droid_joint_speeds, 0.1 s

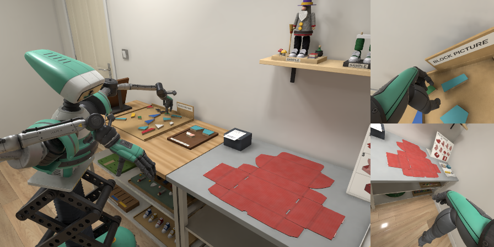R joints 47 116 -11 138 99 -62 44, 404 -290 226, 0 0 -100, 100 0 0, 96, tips 15 -12 123, 21 106 124, 4 106 125, -13 107 122, -28 104 102. L joints 52 98 -54 73 68 -57 58, 397 768 57, -3 1 -100, -33 -94 1, 23, tips 15 -20 124, 15 -73 125, 7 -43 74, -10 -41 66, -21 -39 59. Torso joints 174. Base. Camera 624 -1036 725, -6 92 -39, 100 5 -3

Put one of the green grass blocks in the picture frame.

[0.00, 0.00, -0.01, 0.00, 0.00, 0.00, -0.01, 0.00, 0.000, 0.000, 0.000, 0.000, 0.000, 0.000, 0.000, 0.000, 0.000, 0.000, 0.000, 0.000, 0.000, 0.000, 0.000, -0.01, -0.12, 0.00, -0.41, 0.15, 0.08, -0.26, 0.76, 0.000, 0.000, 0.000, 0.000, 0.000, 0.000, 0.000, 0.000, 0.000, 0.000, 0.000, 0.000, 0.000, 0.000, 0.000, 0.000, 0.000, 0.000, 0.00]
